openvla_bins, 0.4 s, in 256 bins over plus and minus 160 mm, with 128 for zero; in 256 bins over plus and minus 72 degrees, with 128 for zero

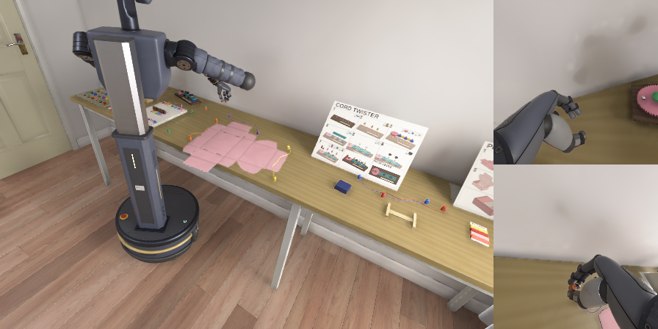R -153 -428 1647, -8 81 59, 91 -18 37, 5, tips 15 37 125, 24 57 126, 6 58 126, -10 41 60, -22 41 54. L -627 -619 1851, -8 80 59, -15 58 -80, 31, tips 15 -24 124, 24 -69 125, 6 -70 125, -10 -41 66, -21 -39 60. Base. Camera 723, 8 -81 -59

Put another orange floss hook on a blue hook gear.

49 93 154 130 113 118 0 128 128 128 128 128 128 128 128 128 128 128 128 128 128 128 79 117 137 130 110 115 82 128 128 128 128 128 128 128 128 128 128 128 128 128 128 128 128 128 128
